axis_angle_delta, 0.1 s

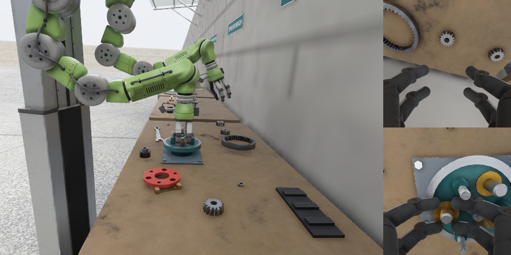R 438 -43 63, 0 0 -100, -26 97 0, 13, tips 19 -16 130, 18 13 130, -18 13 130, -18 -14 131. L 542 350 192, 40 13 -91, -48 87 -9, 52, tips 18 34 146, 18 -34 147, -18 -34 147, -18 34 147. Base. Camera 628 -853 346, -19 95 -26, 98 21 5

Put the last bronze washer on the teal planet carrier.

right position: 0.0 0.0 -1.0; rotation: 0.11 -0.97 -0.22 0.1; gripper: 0.0; thumb: 0.0 0.2 -0.1; index: 0.0 -0.4 -0.1; middle: 0.0 -0.4 -0.2; ring: 0.0 0.5 -0.2
left position: 0.0 0.0 0.0; rotation: 0.96 0.27 -0.08 0.1; gripper: 5.2; thumb: 0.0 0.0 0.0; index: 0.0 0.0 0.0; middle: 0.0 0.0 0.0; ring: 0.0 0.0 0.0
base: 0.0 0.0 0.0
